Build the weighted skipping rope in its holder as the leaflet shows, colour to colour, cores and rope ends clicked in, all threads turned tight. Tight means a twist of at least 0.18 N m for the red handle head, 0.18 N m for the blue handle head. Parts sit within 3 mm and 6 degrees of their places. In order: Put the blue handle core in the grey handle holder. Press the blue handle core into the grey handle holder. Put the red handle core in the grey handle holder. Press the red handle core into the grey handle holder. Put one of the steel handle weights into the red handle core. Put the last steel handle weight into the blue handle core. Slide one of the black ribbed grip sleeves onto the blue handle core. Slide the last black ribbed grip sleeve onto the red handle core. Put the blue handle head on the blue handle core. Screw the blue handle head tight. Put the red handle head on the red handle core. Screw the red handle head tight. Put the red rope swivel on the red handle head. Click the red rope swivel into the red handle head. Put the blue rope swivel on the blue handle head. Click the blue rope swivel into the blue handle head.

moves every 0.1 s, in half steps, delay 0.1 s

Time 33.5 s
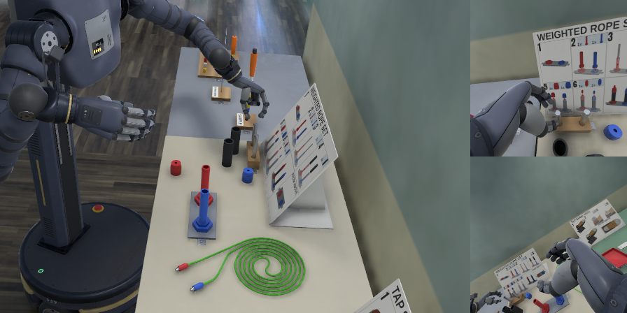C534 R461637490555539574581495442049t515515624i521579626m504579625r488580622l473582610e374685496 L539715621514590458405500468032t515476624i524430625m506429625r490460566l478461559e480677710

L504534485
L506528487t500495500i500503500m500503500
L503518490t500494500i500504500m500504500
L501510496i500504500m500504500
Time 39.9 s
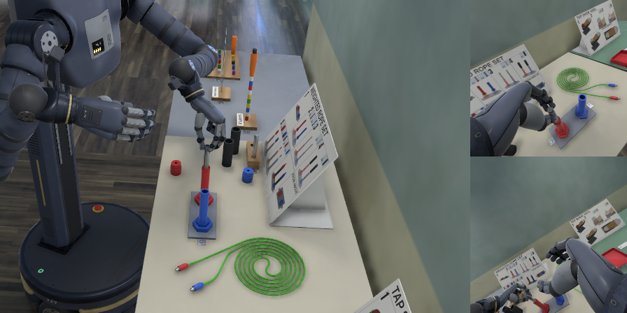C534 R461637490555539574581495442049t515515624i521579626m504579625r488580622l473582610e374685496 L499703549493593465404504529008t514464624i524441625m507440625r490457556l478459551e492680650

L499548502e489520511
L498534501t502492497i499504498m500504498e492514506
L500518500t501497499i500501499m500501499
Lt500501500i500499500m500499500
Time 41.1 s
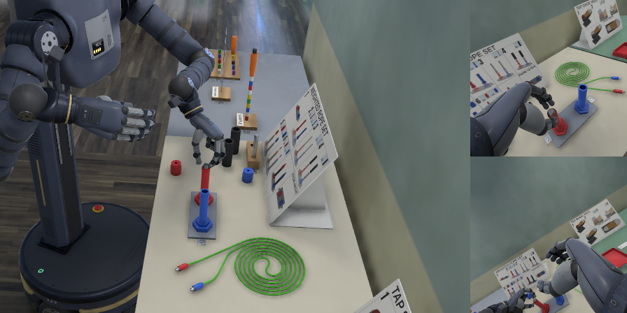C534 R461637490555539574581495442049t515515624i521579626m504579625r488580622l473582610e374685496 L499711549493593465404504528023t514472624i524435625m507434625r490459562l478460556e490683652

Li499499500r500500502l500500502
Lr500500502
Lr500500502l501500501
Ll501500501
L499496502t501504500i500496500m500496500r500501501
L502478509l500501501
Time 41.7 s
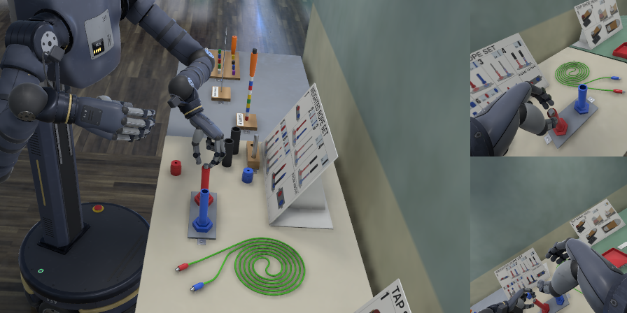C534 R461637490555539574581495442049t515515624i521579626m504579625r488580622l473582610e374685496 L499711549493593465404504528024t514472624i523434625m507434625r490459565l479460559e490683652

L507460519500498500500
L522454541498492499500
L539460562496488501500t500501500e517484552
L553476579495484503500e514488570
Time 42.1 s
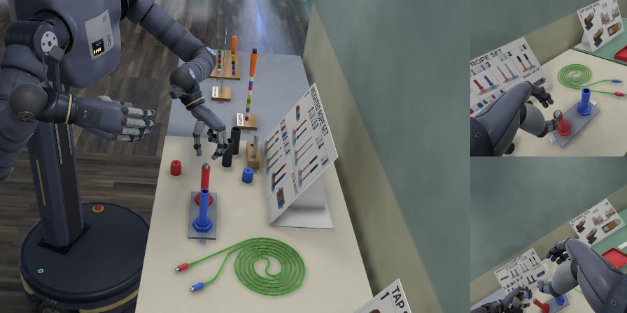C534 R461637490555539574581495442049t515515624i521579626m504579625r488580622l473582610e374685496 L502704555495593464403504525031t515476624i523430625m507430625r490460566l479461559e493681658

L560492585495482503500e506494578
L562506585495480503500e499500581
L563510583496480501500e493498579
L561516583495480503500e490498576
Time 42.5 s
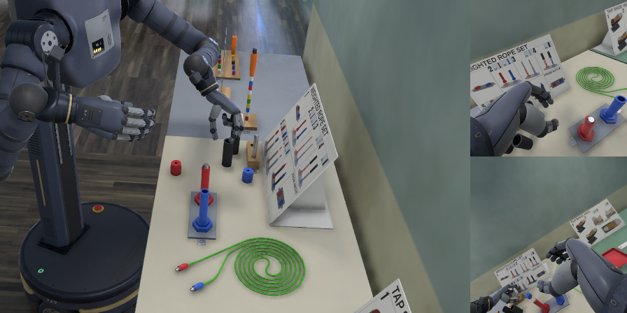C534 R461637490555539574581495442049t515515624i521579626m504579625r488580622l473582610e374685496 L517703575499591459401503510032t515477624i523430625m507430625r490460566l479461559e493680676

L561516583495478503500e487496573
L560522585495480503500e483496570
L559526582496480501500e482494568
L556530577498482501500
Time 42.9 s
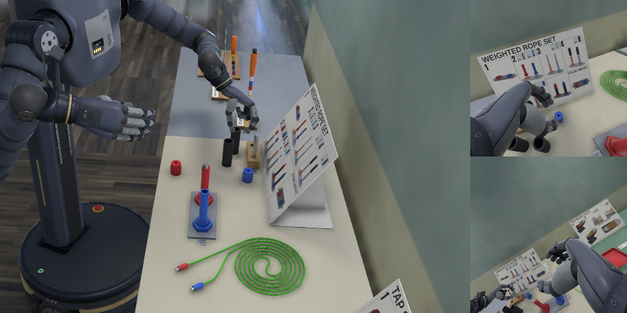C534 R461637490555539574581495442049t515515624i521579626m504579625r488580622l473582610e374685496 L529707592504590456400501494032t515477624i523430625m507430625r490460566l479461559e490679691

L552530570498484501500
L539526554498488501500
L524518535498492499500
L514510518
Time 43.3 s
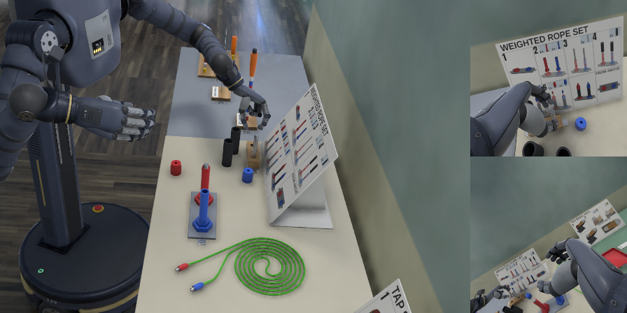C534 R461637490555539574581495442049t515515624i521579626m504579625r488580622l473582610e374685496 L538712604507589455401500485032t515477624i523430625m507430625r490460566l479461559e486679700

L506506508500498500500
hold
hold
hold
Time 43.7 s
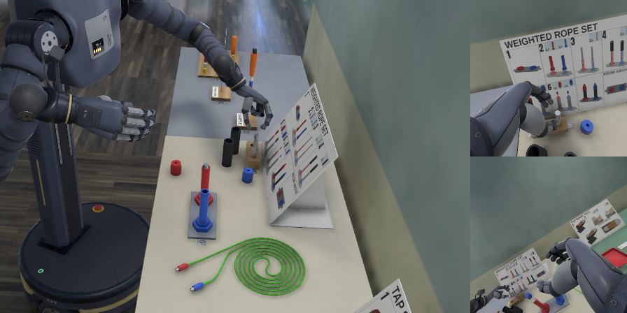C534 R461637490555539574581495442049t515515624i521579626m504579625r488580622l473582610e374685496 L539713605507589455401500484032t515477624i523430625m507430625r490460566l479461559e486679700

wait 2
L502514494
L502528486
L502534484
L502528486t500496500i500503500m500503500
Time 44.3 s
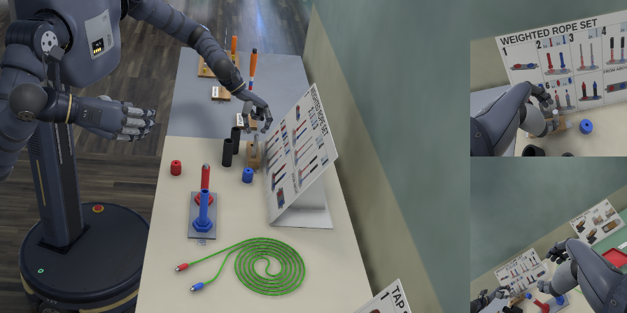C534 R461637490555539574581495442049t515515624i521579626m504579625r488580622l473582610e374685496 L539718603507589455401500485031t515477624i523430625m507430625r490460566l479461559e485681698

L502518492t500495500m500504500
L501508496t500495500i500503500m500504500
Lt500496500i500503500m500504500
Lt500496500i500503500m500504500
